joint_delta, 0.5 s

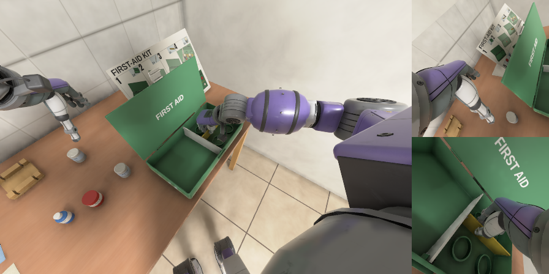R joints 60 57 -65 112 35 -53 21, 476 -204 44, 10 -21 -97, 81 58 -4, 0, tips 15 39 125, 23 55 125, 7 53 125, -10 43 55. L joints 94 52 -65 121 56 -84 55, 499 147 264, 1 0 -100, -99 16 -1, 96, tips 15 12 123, 21 -106 124, 4 -106 125, -13 -107 122. Torso joints 469. Base. Head -25 55. Camera 134 -31 546, 52 -24 -82, -42 -91 0

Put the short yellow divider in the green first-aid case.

R531514516547538448496503t500497500i500504500m500504500r500500500 L467614543411729667067500 B500500500 E501500
